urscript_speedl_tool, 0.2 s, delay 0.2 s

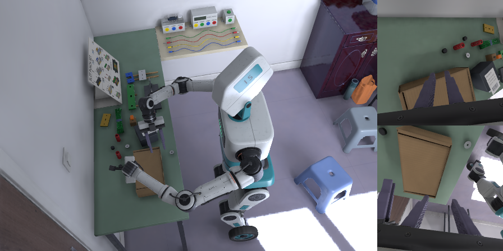R -228 1444 882, 15 86 -49, 96 -1 27, 58. L -384 1522 798, -23 87 44, -6 -46 89, 24. Base. Camera 1673, -4 81 58, 100 5 0

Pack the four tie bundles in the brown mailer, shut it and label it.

speedl(in_tool([0.013, 0.031, -0.256, 0.85, -0.64, -0.55]), a=5) # right
rq_move(139) # right
speedl(in_tool([0.000, 0.000, 0.000, 0.00, 0.00, 0.00]), a=5) # left
rq_move(208) # left
set_base([0.000, 0.000, 0.00])
